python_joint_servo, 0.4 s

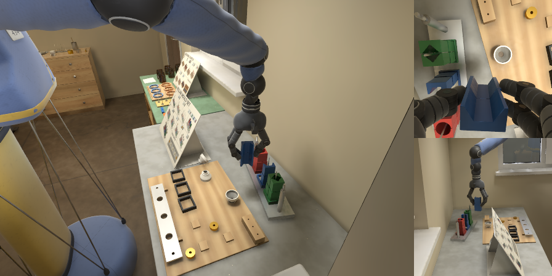R joints 97 45 -120 87 -66 6 -28, 822 -407 952, -2 0 -100, -94 35 1, 43, tips 0 -33 176, 15 32 178, -15 32 178. Torso joints 853. Base. Camera 462 -1010 1471, 27 79 -54, 94 -34 -4
arm.servo_j([1.686, 0.789, -2.086, 1.515, -1.152, 0.108, -0.491])
arm.gripper.move(0.043)
arm.move_thumb(0.000, -0.033, 0.176)
arm.move_index(0.015, 0.032, 0.178)
arm.move_middle(-0.015, 0.032, 0.178)
torso.move(0.853)
base.move(0.000, 0.000, 0.000)

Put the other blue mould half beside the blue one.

arm.servo_j([1.684, 0.618, -2.110, 1.249, -1.150, 0.229, -0.661])
arm.gripper.move(0.028)
arm.move_thumb(0.000, -0.021, 0.172)
arm.move_index(0.015, 0.023, 0.175)
arm.move_middle(-0.015, 0.023, 0.176)
torso.move(0.851)
